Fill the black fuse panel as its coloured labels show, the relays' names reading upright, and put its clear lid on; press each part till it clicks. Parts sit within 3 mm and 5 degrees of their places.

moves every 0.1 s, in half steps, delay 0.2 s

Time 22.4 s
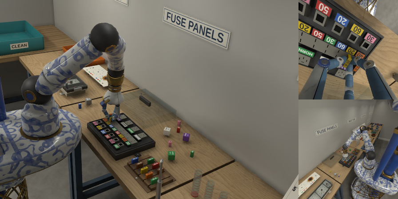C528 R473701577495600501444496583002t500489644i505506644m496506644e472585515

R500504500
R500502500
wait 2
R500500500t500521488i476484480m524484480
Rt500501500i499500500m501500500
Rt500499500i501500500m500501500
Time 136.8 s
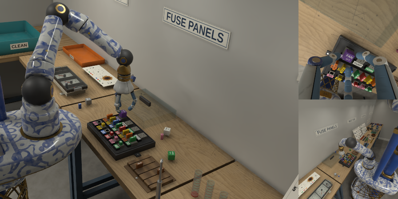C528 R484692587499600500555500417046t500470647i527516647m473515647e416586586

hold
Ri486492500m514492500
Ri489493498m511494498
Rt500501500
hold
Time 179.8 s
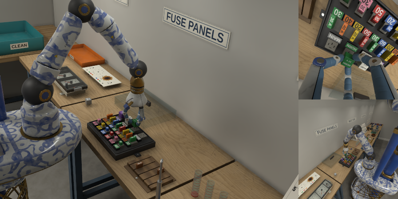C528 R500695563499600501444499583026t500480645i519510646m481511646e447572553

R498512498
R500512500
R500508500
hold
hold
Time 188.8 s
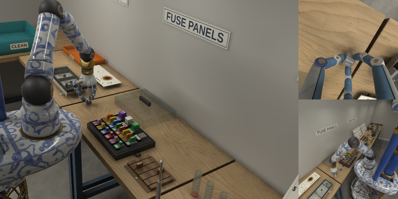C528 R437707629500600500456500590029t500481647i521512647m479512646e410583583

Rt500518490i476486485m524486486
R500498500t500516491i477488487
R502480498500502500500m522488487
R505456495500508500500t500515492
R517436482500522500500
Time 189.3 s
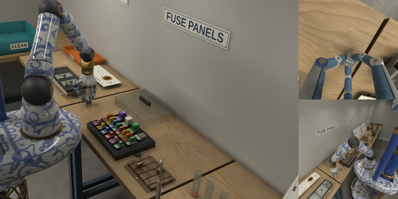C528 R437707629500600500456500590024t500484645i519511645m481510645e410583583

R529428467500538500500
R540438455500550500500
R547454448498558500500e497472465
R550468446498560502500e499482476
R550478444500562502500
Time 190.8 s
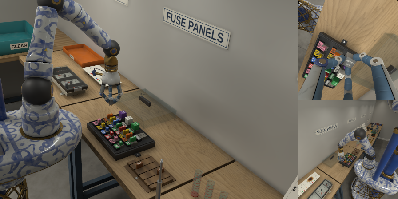C528 R471685592499600500583501555024t500484645i519511645m481510645e415569567

R552500442498562498500
R552500440498562498500i477490488
R552500440500562500500
R552500442500562500500e534522519
R554502443500562498500e534526521
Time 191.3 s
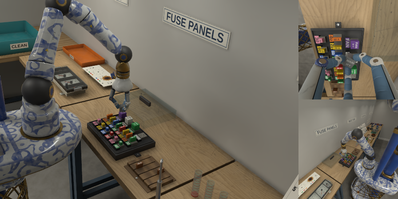C528 R486685575499600499600501495024t500484645i519511645m481510645e424573570

R552504442498562498500
R552506442498562500500
R552510444500560500500
R547520448500556498500
R541528453500550498500t500514493m524490487
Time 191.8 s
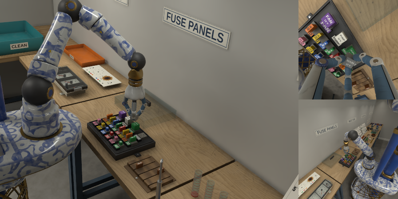C528 R499686561499600499583500445024t500484645i519511645m481511645e433579574

R528534469500536498500
R514534484500520498500
R505520495
R500506498
hold
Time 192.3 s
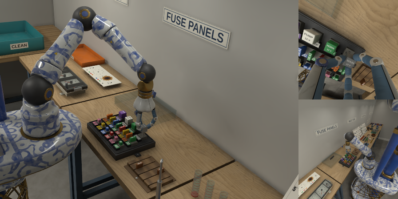C528 R508694551500600500556500417024t500484645i519511645m481511645e445587576

hold
hold
hold
R497500504496500503500i476490487m524489486
R495504507493502505500e497518520
R497506506e500516516
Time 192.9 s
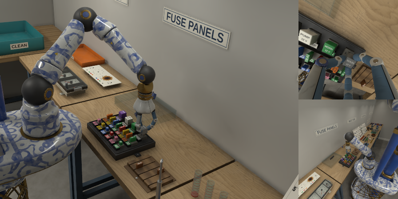C528 R508695551500600500556500417024t500484645i519511645m481511645e445587576

R498508500500500502500
R498512498
R500512500
R500508500
hold
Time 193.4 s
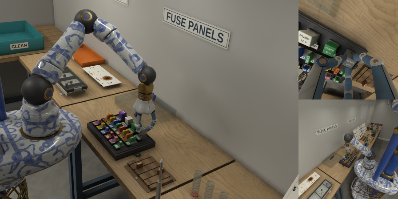C528 R508697551498600497555499417024t500484645i519511645m481511645e446590578

hold
R498512500t500515492i474490486m526489484
R498516500
R500514500
Ri474489485
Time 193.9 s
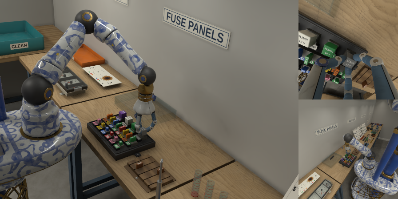C528 R508698551498600497555499417024t500485645i519512645m482511645e446591579

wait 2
R498508500t500507497i486494494m514494494
R498506500t500501500i500500501m501500500
R498504500t500499500m499500500
Rt500498500i501501500m499500500
R500500498t500498500i501501499m499501500
R500494498t500497500m498502500
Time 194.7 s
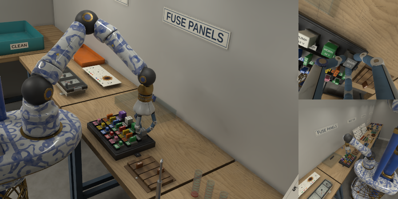C528 R508698552498600497555499417026t500484645i521512646m480512645e446591579

R500486500t500491501i504503500m495503500
R500480500t500491501i505503501m495503501
R502474498502500498500t500492501i504502501m497501501
R505472495504498497500t500496501i501500501m500500501
R503482496
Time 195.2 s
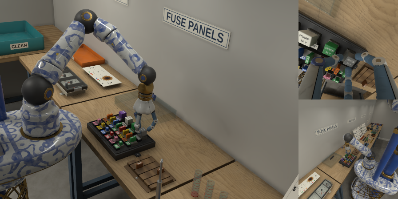C528 R508695551498600497555499417040t500474646i525515646m475515646e445588577

R500494498i499499500
Rt500499500
hold
Rt500510500i491495500m508495500
Rt500519500i488493501m512493501
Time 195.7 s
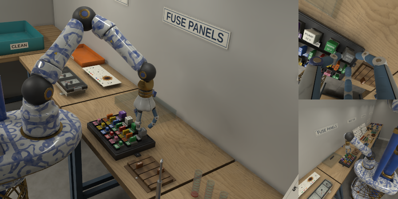C528 R508692551499600499556500417042t500471646i526515646m475514646e444586576

Ri487493501m513492501
Ri489494500m510494500
Ri493496499
hold
Rm502499499
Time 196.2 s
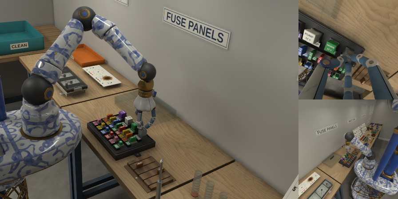C528 R508692551499600499556500417011t500489647i513508648m488507648e444586576

hold
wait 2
R500512500
R500524498
R500528498500502500500
R498532498
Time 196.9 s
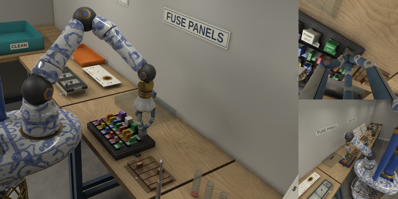C528 R508694551499600499556500417004t500490646i509505646m492504646e445587576

R500532500500500500500t500499502i499501501m500501501
Rm499502502
Rt500498504i500502503m498503503
Rt500497504i500503503m498504503
R500522498t500497502i500502502m498503502
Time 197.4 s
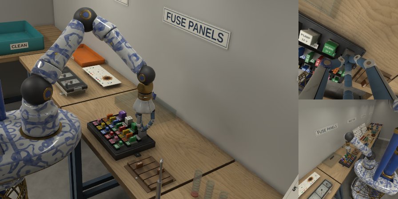C528 R508695551500600500555500417002t500491646i508505646m492504646e446587576

R502510498t500498500i501500500m499500500e501510508
R502496500t500499499i501500499m499500499
R500482512498492500500t500498499i502501499
R500472528500480500500t500495500i504502500m496502500
R503474555500464500500t500490500i509505500m491505500
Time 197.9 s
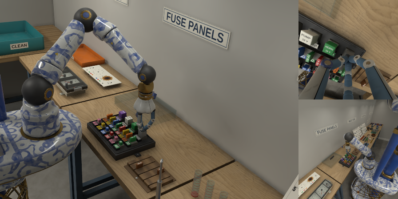C528 R508693552499600500557500418003t500491646i509505646m492505646e444587576

R506482577500452500500t500487500i511507500m489507500
R507488588500446500500m491505500
R506492590500444500500
R506496590500444500500e492512517
R506498590500444500500e494516517
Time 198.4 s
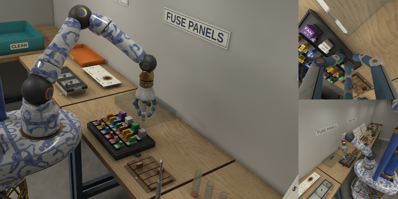C528 R510689571499600499587500450030t500477646i520512646m480511646e440586578

R506500590502444500500e500516514
R507500588502444500500e502516512
R507500588502444500500e506520515
R506500590502444500500
R506504590502444498500
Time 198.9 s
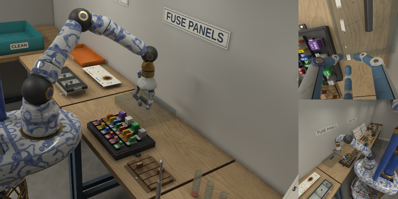C528 R511689593499600499600501496032t500476646i521512646m480512646e439590582

R506506590502446498500
R507508586502448500500
R506510577502452500500
R505516555502464500500
R502518533502478500500
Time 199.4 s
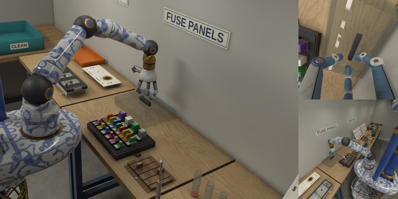C528 R513690619500600499587501549032t500476646i521512646m479512646e444600587

R500512514
hold
R500502500500500498500
hold
hold
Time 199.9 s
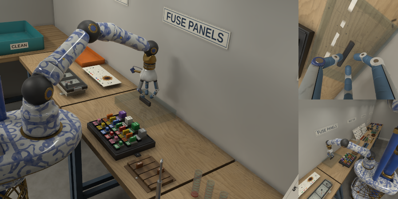C528 R513693624500600499582500557032t500476646i521512646m479512646e445603588

Rt500494500i491495500m509495500
Ri488493500m512493500
Rt500495500
hold
hold
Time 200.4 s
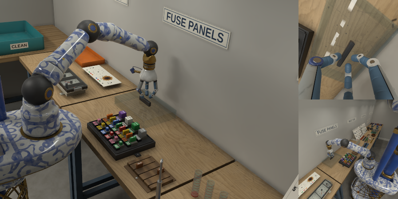C528 R513693624500600499582500557023t500471646i513508647m487507647e445603588

Ri499499500
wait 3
R500514500
R502528500
R502530500
R502522500
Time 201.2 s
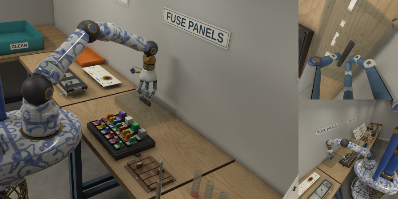C528 R513695624500600499582500557017t500470646i509505646m491505646e446605589

R500512500
hold
hold
hold
R496500499498500498500t500505500i496498500m504498500
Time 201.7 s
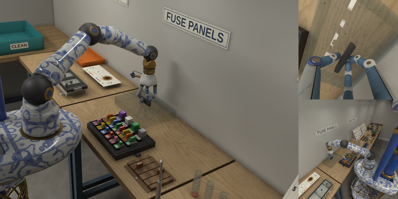C528 R513699624500600499582500557017t500470646i509505646m491505646e447606589

R492500497
Rt500505500i496498500m504498500
Rt500505500i499499499
Rt500505500
Rt500504499i492496496m507496496
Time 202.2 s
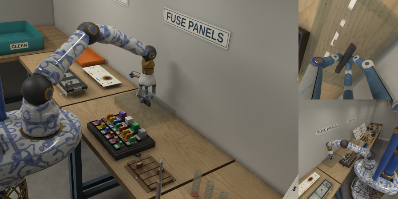C528 R513699623501600499582500557011t500475647i507504648m493504647e445605589

Rt500511495i482490489m517490489
Rt500519490i474485480m525485480
R500500500t500520490i473485478m527485478
R500496500t500521490i473485478m527485478
R500478500t500520490
R499456496e488482496
R494428485
R487410474
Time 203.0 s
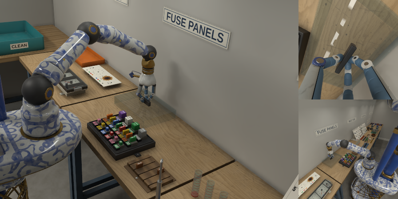C528 R513697623501600499582500557006t500478646i505502646m495502647e444603589

R478418451
R469440427500502502500
R461466412
R458486406
R456496403e465446459
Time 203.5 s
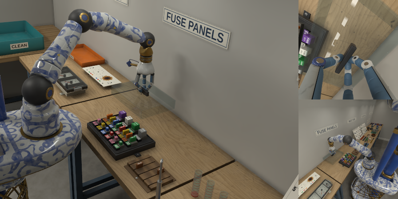C528 R508679613501600499582499557006t500478646i505502646m495502647e437589582

R456498403e469454460
R456500403
R458502404500502502500
R458508404
R458514406
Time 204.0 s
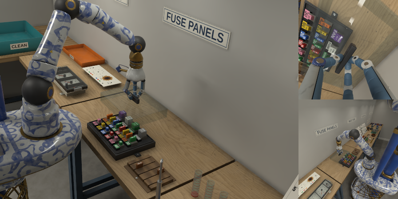C528 R497678588501600500583499556006t500478646i505502646m495502647e428574569

R461524414498500502500
R468534425
R480538451
R493534479e514512516
R499520496
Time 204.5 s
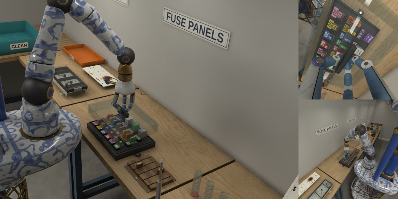C528 R486684564500600500583500556006t500478646i505502646m495502647e427566557

R498506500
hold
hold
R502502500498500500500
R502506500496500497500
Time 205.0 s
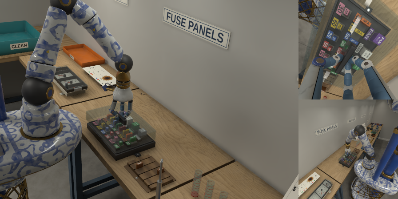C528 R485689561500600500583500556006t500478646i505502646m495502647e428567559

R502508502
R500508500
R500508498
R500508500
R500506502
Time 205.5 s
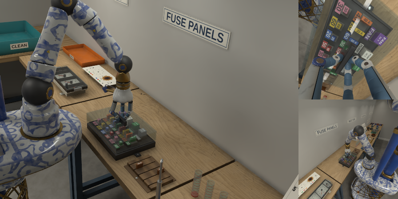C528 R485691561501600498583500556006t500478646i505502646m495502647e429569561

hold
R500500498
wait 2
R500506500
R500514500
R500518498
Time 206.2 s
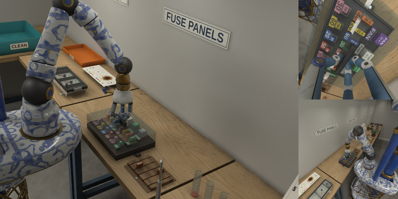C528 R485692561501600498583500556006t500478646i505502646m495502647e430569561

R500524500
R500528498
R500530500
R500516500
R500502500
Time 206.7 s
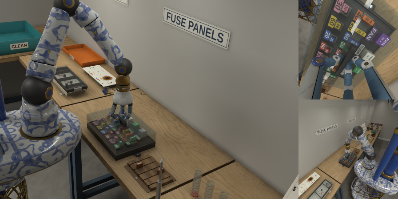C528 R485693561501600498583500556005t500479645i505502646m496503646e431570562

R500500498
hold
hold
R500498500
R500492500
hold
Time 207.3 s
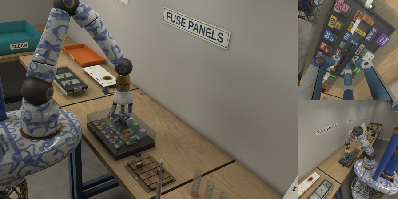C528 R485693561501600498583501556006t500478645i505502646m495502647e430569561

hold
R500496498t500515493i479488484m521488484
R500498498t500505498i492496496m508496496
Rt500499500i501500500m499500500
Rt500499500i501500500m499500500
R500498500t500498500i501500499m499500499
R498494500t500498500i501500499m498500499
R498484500t500494500i505503499m494503499
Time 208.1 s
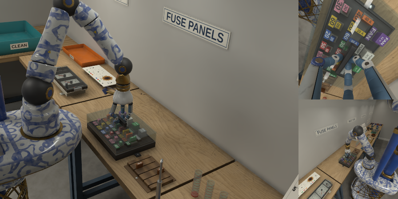C528 R485692561501600498583500556011t500476646i507504648m494504648e430569561

R500470500t500489500i516509499m484509499
R500450500t500484501i524514499m476514499
R500434500t500482501i522513500m478513500
R498424498t500482500i519511500m481511500e461474461
R500422498
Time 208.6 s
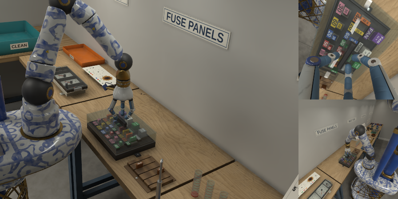C528 R485686561501600498583500556039t500464646i520512646m480512646e427566557

R500432500t500496500
R500446500t500501500
R500462500t500504500
R500478500t500504500
R500490500t500504500
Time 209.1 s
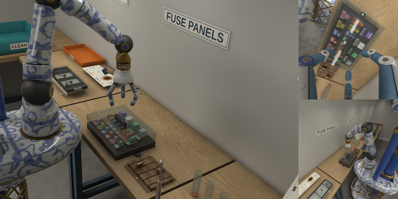C528 R485667561501600499583500556078t500448647i539522646m461522646e419560545

Rt500504500
hold
hold
hold
hold
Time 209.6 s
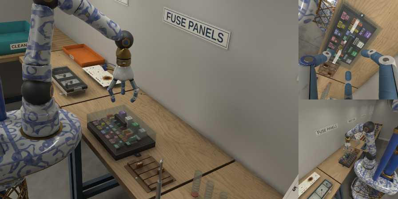C528 R485664561501600498583500556075t500454647i539523646m461523646e418559543

hold
hold
hold
hold
hold
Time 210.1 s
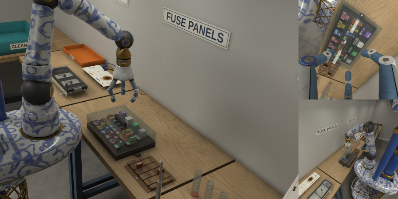C528 R485664561501600498583500556075t500455647i539523646m461523646e418559543

done
